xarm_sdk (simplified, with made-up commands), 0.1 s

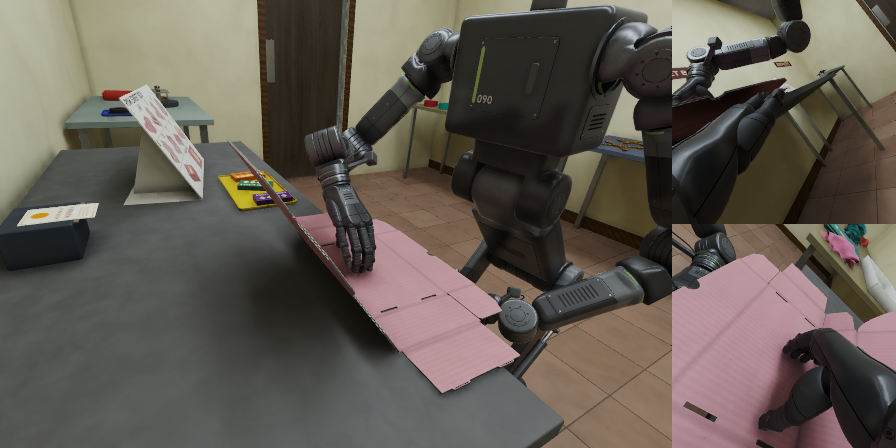R 390 -52 796, 1 2 -100, 7 100 2, 88, tips 15 -5 124, 21 98 125, 4 98 125, -12 99 121, -28 99 105. L 215 -13 667, 20 -74 -64, -18 62 -77, 30, tips 55 -104 74, 27 -144 97, 4 -154 102, -17 -145 97, -40 -123 85. Base. Camera 764 412 1143, -52 -74 -43, -83 56 5
right.set_servo_cartesian([390.1, -51.9, 796.4, 179.0, 0.6, 175.8])
right.set_gripper_position(779)
right.move_thumb(15.0, -4.8, 124.3)
right.move_index(20.7, 98.4, 125.5)
right.move_middle(4.3, 98.0, 125.2)
right.move_ring(-12.4, 98.6, 121.5)
right.move_little(-28.1, 99.0, 105.1)
left.set_servo_cartesian([215.1, -13.0, 666.9, -130.0, -0.2, -164.4])
left.set_gripper_position(265)
left.move_thumb(55.3, -103.7, 74.3)
left.move_index(26.8, -143.7, 96.6)
left.move_middle(4.1, -153.6, 102.0)
left.move_ring(-17.3, -145.0, 97.3)
left.move_little(-40.2, -122.7, 85.0)
base.move(0.0, 0.0, 0.0)

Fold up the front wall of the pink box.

right.set_servo_cartesian([388.8, -53.8, 787.2, 180.2, 0.1, 175.7])
right.set_gripper_position(787)
right.move_thumb(15.5, -4.8, 124.3)
right.move_middle(4.0, 99.1, 126.4)
right.move_ring(-12.3, 99.2, 121.2)
right.move_little(-28.0, 99.3, 105.5)
left.set_servo_cartesian([208.2, 3.1, 681.5, -130.0, -0.1, -166.4])
left.set_gripper_position(264)
left.move_thumb(55.2, -103.8, 74.3)
left.move_index(26.9, -143.7, 96.6)
left.move_middle(4.0, -152.8, 102.4)
left.move_little(-40.6, -122.9, 84.8)
base.move(-0.1, 0.1, 0.0)
